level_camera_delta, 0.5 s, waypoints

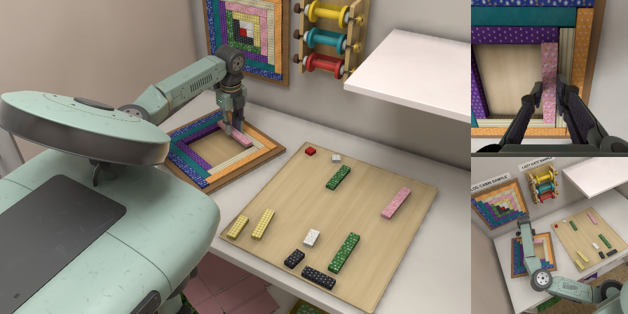R -61 885 1240, -3 100 4, 79 0 61, 24. Base. Camera 939, -4 63 78, 100 6 0

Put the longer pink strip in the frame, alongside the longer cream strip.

R505513500496500497490
